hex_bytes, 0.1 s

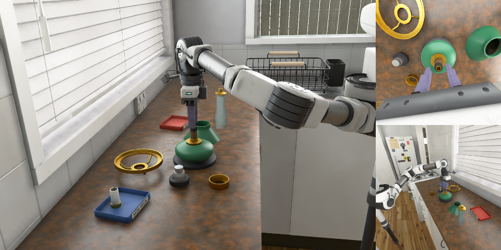R 0 382 1022, 0 100 0, 17 0 99, 35. Base. Camera 513, -1 36 93, 100 4 0

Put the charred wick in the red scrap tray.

7F87FD885800800800ADE800800800
